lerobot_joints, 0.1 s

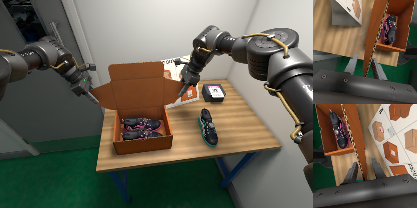R joints 99 19 -120 48 -59 43 -140, 691 -232 217, 1 39 -92, 100 -3 0, 40. L joints 100 11 -132 43 -46 53 -131, 708 178 218, -1 -39 -92, -100 3 0, 40. Torso joints 795. Base. Camera 132 -14 695, 71 -12 -70, -17 -99 0
{"right_j1.pos": 98.6, "right_j2.pos": 19.3, "right_j3.pos": -120.0, "right_j4.pos": 47.6, "right_j5.pos": -59.1, "right_j6.pos": 43.0, "right_j7.pos": -139.9, "right_grip.pos": 36, "left_j1.pos": 99.8, "left_j2.pos": 10.6, "left_j3.pos": -131.9, "left_j4.pos": 43.2, "left_j5.pos": -46.4, "left_j6.pos": 52.6, "left_j7.pos": -130.9, "left_grip.pos": 37, "t1.pos": 795.4, "forward.pos": 0.0, "left.pos": 0.0, "turn_left.pos": 0.0}

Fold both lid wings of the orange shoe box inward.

{"right_j1.pos": 98.7, "right_j2.pos": 19.6, "right_j3.pos": -119.7, "right_j4.pos": 48.0, "right_j5.pos": -59.0, "right_j6.pos": 42.3, "right_j7.pos": -139.8, "right_grip.pos": 0, "left_j1.pos": 99.8, "left_j2.pos": 10.5, "left_j3.pos": -132.1, "left_j4.pos": 43.0, "left_j5.pos": -46.4, "left_j6.pos": 52.9, "left_j7.pos": -130.9, "left_grip.pos": 0, "t1.pos": 795.3, "forward.pos": 0.1, "left.pos": 0.0, "turn_left.pos": 0.0}
